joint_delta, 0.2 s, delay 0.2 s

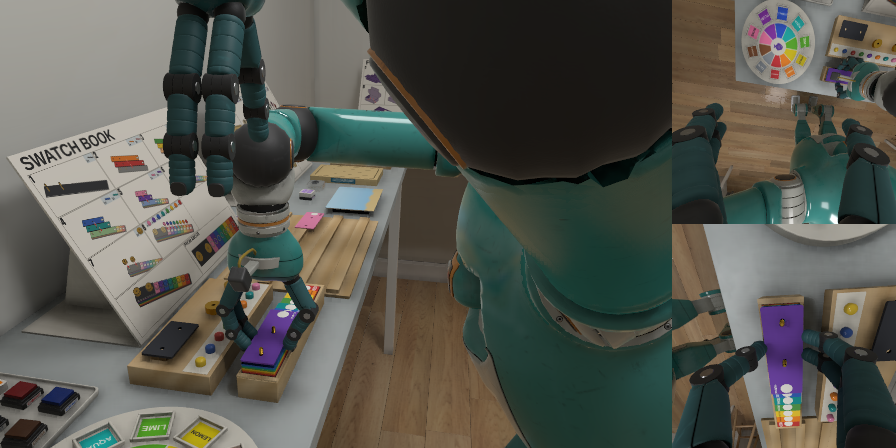R joints 119 31 -68 104 93 -98 105, 404 60 58, 1 -1 -100, 99 -11 1, 37, tips 0 -27 145, 12 27 147, -12 27 147. L joints 170 86 -92 103 -47 115 -30, 375 250 346, 0 0 -100, 0 -100 0, 126, tips 0 75 145, 12 -74 147, -12 -74 147. Torso joints 340. Base. Camera 265 622 431, 9 -93 -36, -100 -10 0

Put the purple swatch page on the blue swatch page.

R498501499502497502501485t500511497i500491498m500492498 B500500500
